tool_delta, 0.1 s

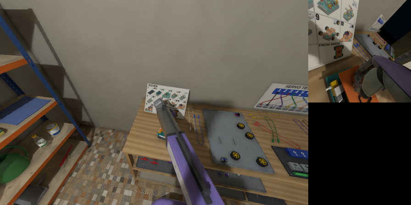R 145 770 680, -1 100 1, 99 0 12, 18, tips 15 31 122, 24 65 123, 6 64 123, -8 28 65, -17 31 56. Base. Camera 1680, 0 65 76, 100 0 0

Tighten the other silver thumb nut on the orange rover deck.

R502500499499499552485t502510497i499495499m500495498r500500500l501500501 B500500500
